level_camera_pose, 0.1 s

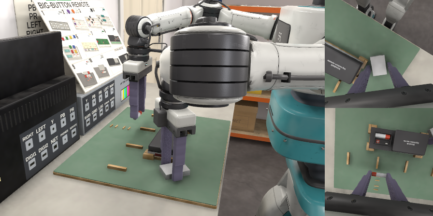R -67 340 854, -1 100 0, -28 -1 -96, 49. L 36 393 615, 0 100 -1, 38 -1 -93, 57. Base. Camera 1267, 1 36 93, 100 -3 0
R483585464499600500472499404049 L509598404500600499538499407057 B500500500

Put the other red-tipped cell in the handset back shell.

R499585460500600500472500404044
